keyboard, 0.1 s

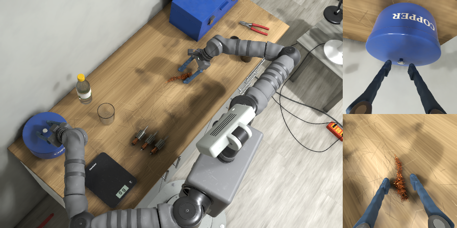R 225 1666 1024, -53 83 -19, -33 0 94, 60. L -402 1567 652, -64 64 42, -55 0 -84, 50. Camera 1688, 9 90 43, 100 -10 0

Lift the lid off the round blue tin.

L> a1 f2 w1
